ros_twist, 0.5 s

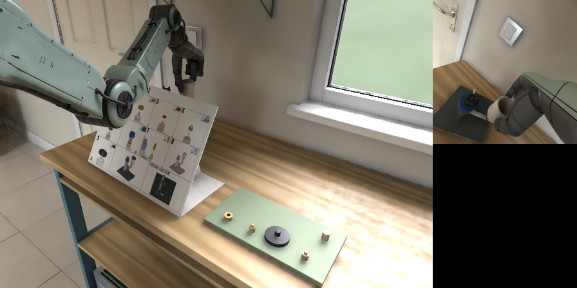R 751 358 220, 3 1 -100, 96 28 3, 30, tips 19 22 148, 19 88 150, 8 54 76, -13 52 68. Camera 85 -442 565, 62 61 -49, 71 -71 2

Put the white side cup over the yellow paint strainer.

twist: {linear: {x: 0.000, y: 0.000, z: 0.000}, angular: {x: 0.00, y: 0.00, z: 0.00}}
gripper: {position: 0.027}
thumb: {thumb_x: -0.050, thumb_y: -0.006, thumb_z: 0.002}
index: {index_x: 0.043, index_y: 0.006, index_z: 0.002}
middle: {middle_x: 0.000, middle_y: 0.001, middle_z: 0.010}
ring: {ring_x: 0.000, ring_y: -0.002, ring_z: 0.008}
